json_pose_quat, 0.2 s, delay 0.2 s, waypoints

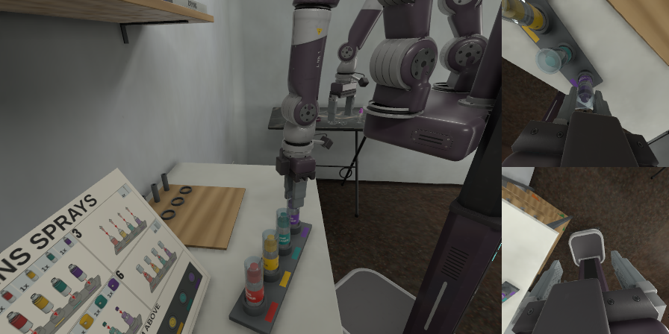R 348 -30 1019, 0 0 -100, 0 -100 0, 94. L 143 423 929, 0 1 -100, 94 -33 0, 32. Base. Camera -230 824 1284, 73 -53 -44, -60 -80 -3
{"right": {"position": [0.348, -0.030, 1.019], "rotation": [0.000, 1.000, 0.000, 0.000], "gripper": 0.094}, "left": {"position": [0.143, 0.423, 0.929], "rotation": [0.003, -0.815, -0.580, -0.005], "gripper": 0.032}, "base": [0.000, 0.000, 0.000]}

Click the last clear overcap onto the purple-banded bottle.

{"right": {"position": [0.349, -0.028, 1.019], "rotation": [0.001, 1.000, 0.000, -0.001]}, "left": {"position": [0.143, 0.422, 0.918], "rotation": [0.002, -0.815, -0.579, -0.004], "gripper": 0.028}}
